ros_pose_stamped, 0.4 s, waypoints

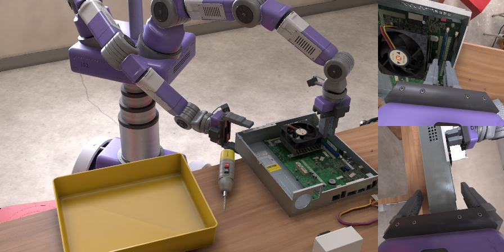R 260 521 31, 21 98 1, -1 -1 100, 94. L 178 745 62, 0 0 -100, -71 71 0, 18. Camera 1532 856 990, -76 -31 -57, -38 92 0
right_pose: {position: {x: 0.2601, y: 0.5215, z: 0.0306}, orientation: {x: 0.072, y: 0.701, z: 0.706, w: 0.075}}
right_gripper: {position: 0.0940}
left_pose: {position: {x: 0.1780, y: 0.7445, z: 0.0624}, orientation: {x: -0.383, y: 0.924, z: -0.001, w: 0.000}}
left_gripper: {position: 0.0180}

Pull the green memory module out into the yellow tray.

right_pose: {position: {x: 0.2617, y: 0.5293, z: 0.0308}, orientation: {x: 0.073, y: 0.704, z: 0.703, w: 0.073}}
right_gripper: {position: 0.0540}
left_pose: {position: {x: 0.1780, y: 0.7447, z: 0.0438}, orientation: {x: -0.379, y: 0.925, z: -0.001, w: 0.001}}
